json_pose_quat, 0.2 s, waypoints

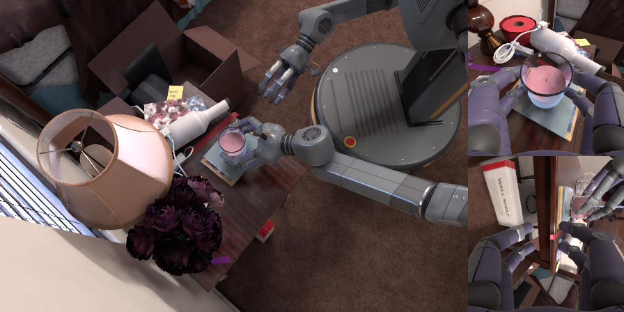R 506 88 24, 64 63 -44, 31 31 90, 46, tips 22 -32 176, 22 33 176, -22 33 176, -22 -32 176. L 637 265 82, 80 -29 -53, -34 -94 0, 67, tips 22 44 176, 22 -43 176, -22 -44 176, -22 44 176. Camera 599 641 1072, 4 -32 -95, -99 8 -7
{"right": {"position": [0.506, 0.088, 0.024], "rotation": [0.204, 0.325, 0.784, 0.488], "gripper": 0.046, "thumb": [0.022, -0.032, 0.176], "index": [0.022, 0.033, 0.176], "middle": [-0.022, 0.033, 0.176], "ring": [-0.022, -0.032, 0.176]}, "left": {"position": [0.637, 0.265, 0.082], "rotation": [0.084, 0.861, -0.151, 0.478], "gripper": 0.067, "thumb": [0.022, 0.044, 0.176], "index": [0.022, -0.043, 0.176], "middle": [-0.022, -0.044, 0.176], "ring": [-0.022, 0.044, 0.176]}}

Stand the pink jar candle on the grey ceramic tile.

{"right": {"position": [0.506, 0.088, 0.025], "thumb": [0.022, -0.033, 0.175], "index": [0.022, 0.032, 0.175], "middle": [-0.022, 0.032, 0.176]}, "left": {"position": [0.636, 0.266, 0.075], "rotation": [0.084, 0.861, -0.152, 0.478], "gripper": 0.053, "thumb": [0.022, 0.018, 0.169], "index": [0.022, -0.004, 0.164], "middle": [-0.022, -0.005, 0.164], "ring": [-0.022, 0.004, 0.164]}}
